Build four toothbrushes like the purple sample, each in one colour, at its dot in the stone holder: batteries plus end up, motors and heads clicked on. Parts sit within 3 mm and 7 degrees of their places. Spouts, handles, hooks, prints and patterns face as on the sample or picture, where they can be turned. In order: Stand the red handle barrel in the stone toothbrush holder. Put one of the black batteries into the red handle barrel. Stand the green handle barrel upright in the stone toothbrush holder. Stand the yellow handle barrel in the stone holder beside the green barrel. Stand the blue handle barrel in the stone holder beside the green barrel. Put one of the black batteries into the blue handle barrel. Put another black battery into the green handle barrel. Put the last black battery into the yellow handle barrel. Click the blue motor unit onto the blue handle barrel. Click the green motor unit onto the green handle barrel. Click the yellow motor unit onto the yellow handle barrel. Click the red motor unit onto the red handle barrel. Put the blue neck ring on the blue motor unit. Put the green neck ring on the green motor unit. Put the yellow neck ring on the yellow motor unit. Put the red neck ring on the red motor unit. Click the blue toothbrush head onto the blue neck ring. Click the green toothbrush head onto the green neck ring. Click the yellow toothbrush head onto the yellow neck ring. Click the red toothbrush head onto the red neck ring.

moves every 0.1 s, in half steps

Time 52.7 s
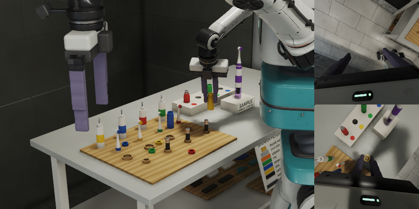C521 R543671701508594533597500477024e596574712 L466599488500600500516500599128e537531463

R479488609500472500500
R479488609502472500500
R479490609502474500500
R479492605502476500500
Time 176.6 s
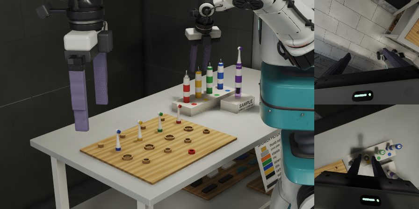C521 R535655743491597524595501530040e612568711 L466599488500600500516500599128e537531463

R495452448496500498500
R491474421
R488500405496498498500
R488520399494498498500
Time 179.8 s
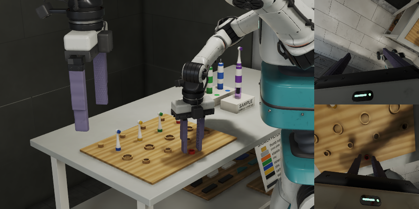C521 R523690632498600506594500534040e559606693 L466599488500600500516500599128e537530463

R500514500
hold
R500500500
R500500500500500500460
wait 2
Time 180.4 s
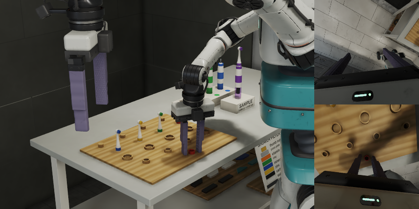C521 R523691632498600506594500534030e559607693 L466599488500600500516500599128e537530463

hold
hold
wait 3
R500484500
R500466504
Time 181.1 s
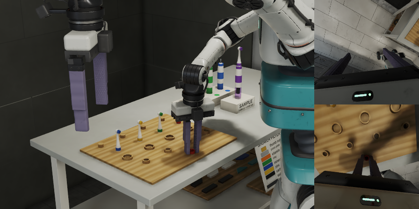C521 R523690632498600506594500534021e559606693 L466599488500600500516500599128e537530463

R501452524
R501444548
R499444574500498500500
R500450592
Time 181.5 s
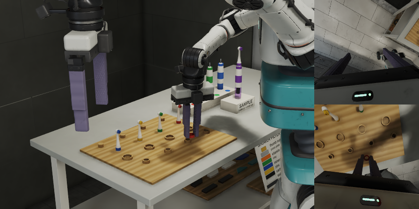C521 R523678642497600506594501535021e565598700 L466599488500600500516500599128e537530463

R502456600500498498500
R500458600500496498500
R500460602
R500460602500498500500
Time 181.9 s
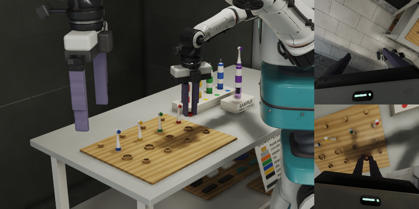C521 R523669664498600505593500537021e580587709 L466599488500600500516500599128e537530463

R502460602500496500500
R502460602502496500500
R500460600502496500500
R500460600
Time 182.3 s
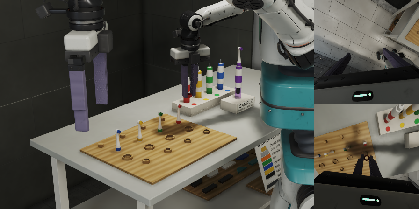C521 R523660687497600505592500539021e593578712 L466599488500600500516500599128e537530463

R500460602500498500500
R502460602500496500500
R502460602
R500462602502498500500
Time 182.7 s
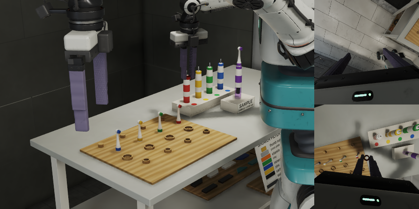C521 R523651709497600505591501541021e599574712 L466599488500600500516500599128e537530463

R500466598502498500500
R501474588
R500492566502498500500
R499510542
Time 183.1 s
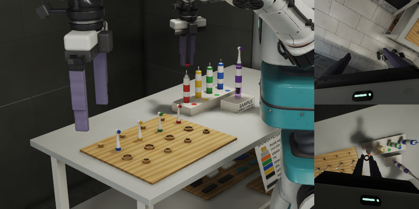C521 R523646728497600505591501542021e599573712 L466599488500600500516500599128e537530463

R501522520
R502526506
R500516502
hold
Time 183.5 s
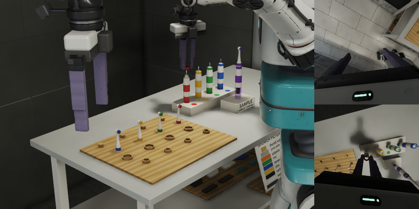C521 R523650731497600505590500543021e599574712 L466599488500600500516500599128e537530463

hold
hold
hold
R500510498
R500522498
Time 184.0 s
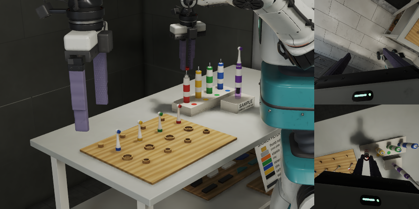C521 R523651730497600505590500543021e599574712 L466599488500600500516500599128e537530463

R500530500
R500532500
R500528500
R500520500
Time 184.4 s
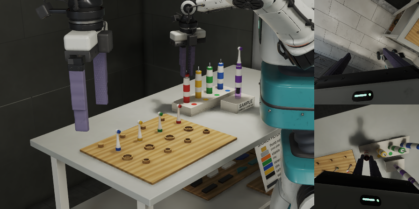C521 R523658731497600505591500542021e598575712 L466599488500600500516500599128e537530463

R500510500
hold
hold
R500500498500500500519
hold
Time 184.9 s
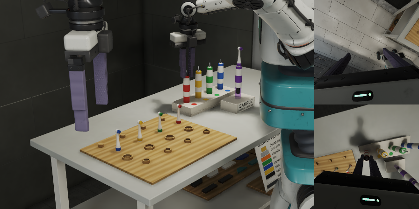C521 R523659730497600505590500543025e598576712 L466599488500600500516500599128e537530463

R500500500
hold
hold
hold
R498484498
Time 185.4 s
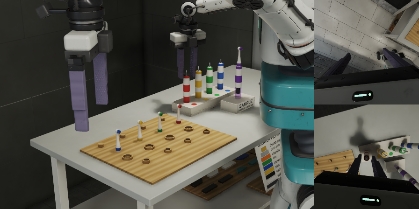C521 R523658730497600505590500543040e598576712 L466599488500600500516500599128e537530463

R494468494
R480460469502498500500
R462464442506496502500
R447482423508494504500e466504500
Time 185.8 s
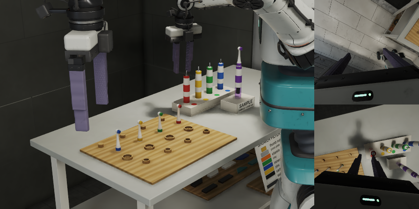C521 R517650721495600508590500544040e596576712 L466599488500600500516500599128e537530463

R441498416508496504500
R439508412508496504500
R439514412510494505495
R439516412510494507500
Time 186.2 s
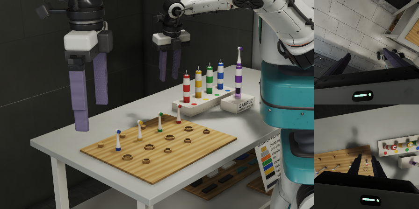C521 R504652702491598515588500548040e584579711 L466599488500600500516500599128e537530463

R439516412510494507500
R441514412510494507500
R439514412510492507500e426520471
R439514412510492507500
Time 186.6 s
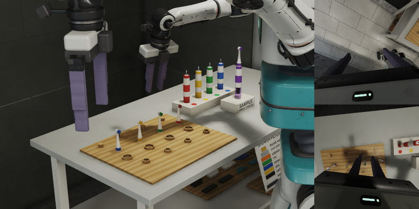C521 R491656683486597522585500552035e568585706 L466599488500600500516500599128e537530463

R439514412510494507500
R441514412510494507500
R439514412510494507500
R439514412508494506500
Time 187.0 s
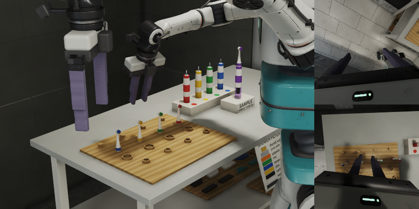C521 R477659664481594529583500556035e550590694 L466599488500600500516500599128e537530463

R441514412508494506500
R441518414508494506500
R445522418508496504500
R456526433506496504500
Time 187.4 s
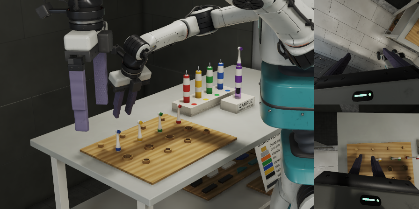C521 R465663645477591533581499559035e535593677 L466599488500600500516500599128e537530463

R469528454
R485530477
R496528494
R500518500
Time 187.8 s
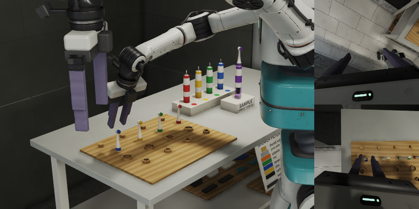C521 R462669641476591534580500559035e532596670 L466599488500600500516500599128e537530463

hold
hold
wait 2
R500512502
R500528502
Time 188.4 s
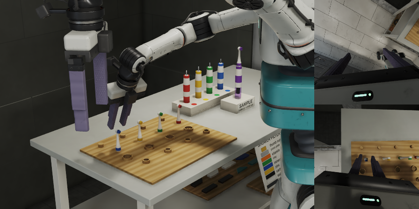C521 R462670641475591533580500559035e532597670 L466599488500600500516500599128e537530463

R498552502502500500500
R498568500502500502500
R500570500
R500560500
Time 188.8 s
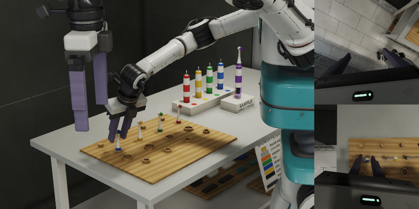C521 R462683641475590534580500559035e533602666 L466599488500600500516500599128e537530463

R500542500
R500524500
R500512498
hold
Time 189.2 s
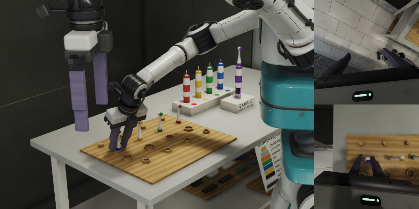C521 R462690641475590534580500559035e533605664 L466599488500600500516500599128e537530463

R500500500
R500500502500500500465
hold
hold
hold
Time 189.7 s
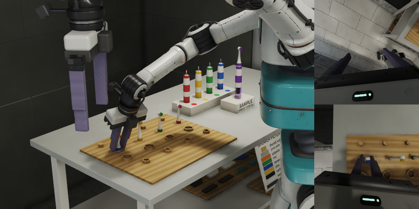C521 R462690641474590534580500560017e533605664 L466599488500600500516500599128e537530463

hold
hold
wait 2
R500482500
R502460500
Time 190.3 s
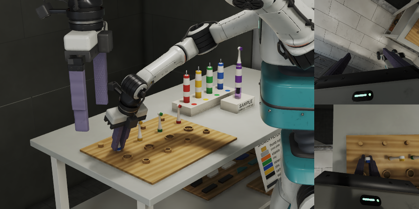C521 R462689641474590534580500560016e533605665 L466599488500600500516500599128e537530463

R506430504
R511408517
R528408538
R544424559
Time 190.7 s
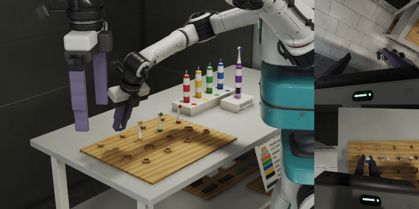C521 R465671645474590534580501560016e535596675 L466599488500600500516500599128e537530463

R556444574
R563462584e561480578
R567476588e573486577
R567482588
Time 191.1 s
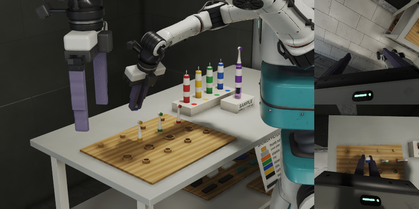C521 R478661663474590534580501560016e549591692 L466599488500600500516500599128e537530463

R567484588
R567484588
R569484588500502498500
R567482588
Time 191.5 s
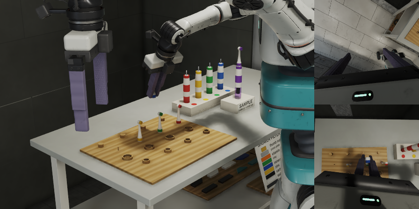C521 R493658682474590534580500559016e568586706 L466599488500600500516500599128e537530463

R567482588
R567484588
R567484588
R567482588502502500500
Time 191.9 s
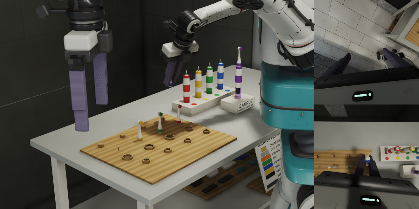C521 R508654702475591534581500559016e590578712 L466599488500600500516500599128e537530463

R567482588
R567482588
R567482588
R567482588
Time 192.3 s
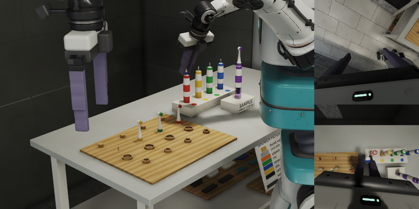C521 R523650721475590535581500559016e611569711 L466599488500600500516500599128e537530463

R567484588
R567484588500502500500e563476480
R569482588e560482478
R567482588
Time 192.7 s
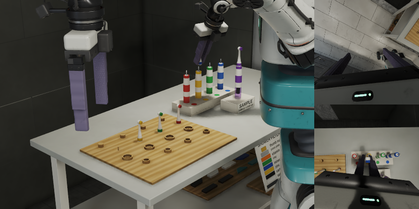C521 R537646740475590535581501558016e625563706 L466599488500600500516500599128e537530463

R567484588
R567484588
R565488586
R561492580e517500491
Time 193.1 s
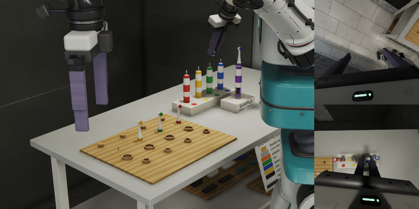C521 R552643760475590534582501558016e632560703 L466599488500600500516500599128e537530463

R546506561e508508497
R530518540
R515526519
R506526506
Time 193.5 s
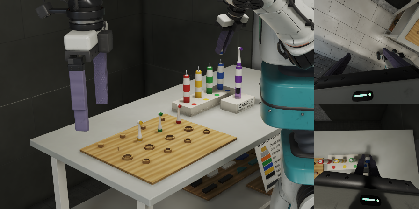C521 R559646769475590535582500558016e633561703 L466599488500600500516500599128e537530463

R500516500
hold
hold
R500500500
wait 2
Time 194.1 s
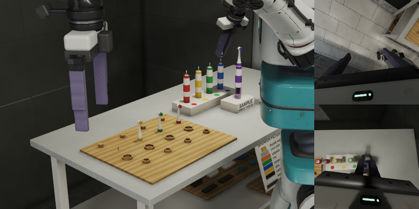C521 R559648769475590535582500558016e632562703 L466599488500600500516500599128e537530463

R500506498
R500510498
R500518498
R500524500
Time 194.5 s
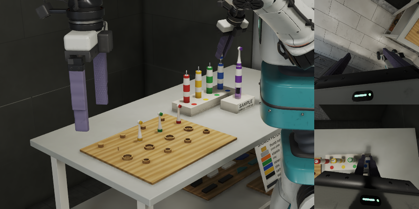C521 R559651769475590535582500558016e632562703 L466599488500600500516500599128e537530463

R500522500
R500516500
hold
hold
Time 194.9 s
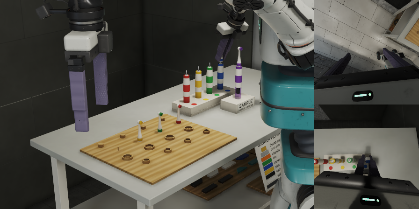C521 R559653769475590535582500558016e631562704 L466599488500600500516500599128e537530463

hold
hold
R502512500
R500518500
R500524498
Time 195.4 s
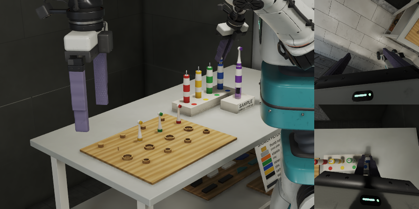C521 R559654769474590536582500558016e631562704 L466599488500600500516500599128e537530463

R502530498
R504534496
R504538496
hold
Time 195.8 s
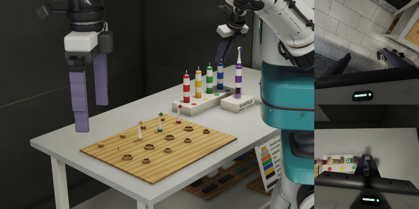C521 R559655769474589537582500558016e630562704 L466599488500600500516500599128e537530463

hold
R504522496
R504516496
R502508498
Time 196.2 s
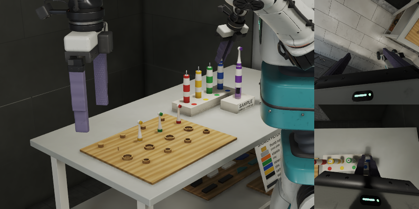C521 R559655769474590536582500558016e630562704 L466599488500600500516500599128e537530463

R502504498496500498520
R502502498
hold
hold
